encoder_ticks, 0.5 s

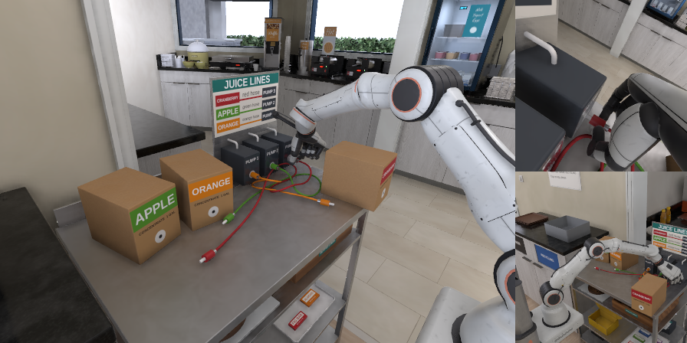R joints 22 47 68 -52 48 77, 789 -371 28, 24 4 -97, 14 -99 0, 3, tips 28 49 153, 25 83 157, 9 64 89, -14 61 79, -31 59 72. Torso joints 466. Base. Camera 172 521 504, 62 -66 -44, -72 -69 2
2296,2578,2820,1454,2595,2923,3,28,49,153,25,83,157,9,64,89,-14,61,79,-31,59,72,466,0,0,2048

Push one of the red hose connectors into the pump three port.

2296,2578,2820,1453,2594,2924,0,29,70,143,30,60,143,9,64,88,-14,62,78,-31,59,72,466,0,0,2048
